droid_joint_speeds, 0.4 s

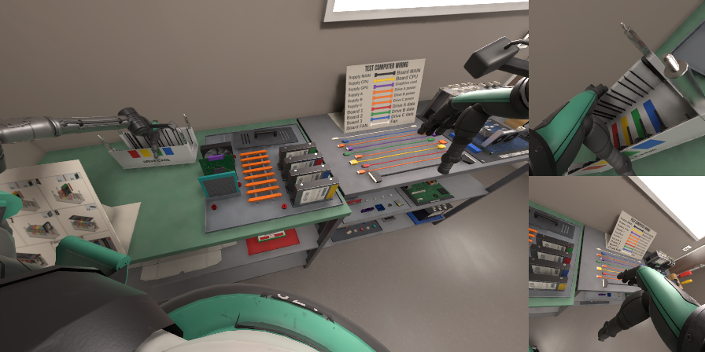R joints 123 72 -107 127 -104 73 -123, 437 -225 330, 0 1 -100, 100 1 0, 96, tips 15 -12 123, 21 106 124, 4 106 125, -13 107 122, -28 104 102. L joints 90 71 -120 69 52 -34 56, 517 618 79, -2 23 -97, -87 -48 -9, 96, tips 16 37 105, 21 -128 108, 4 -129 109, -12 -130 105, -31 -125 83. Torso joints 360. Base. Head 17 49. Camera 84 20 563, 61 19 -77, 28 -96 -1

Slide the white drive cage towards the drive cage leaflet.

[0.01, 0.05, 0.00, 0.03, 0.00, 0.00, -0.01, 0.00, 0.000, 0.000, 0.000, 0.000, 0.000, 0.000, 0.000, 0.000, 0.000, 0.000, 0.000, 0.000, 0.000, 0.000, 0.000, 0.33, 0.17, -0.05, 0.23, 0.12, -0.23, -0.26, 0.00, 0.002, -0.001, 0.003, 0.004, -0.010, -0.006, 0.000, 0.018, 0.016, 0.000, 0.018, 0.015, 0.004, 0.014, 0.016, 0.001, 0.001, 0.001, -0.002, 0.00, 0.00]
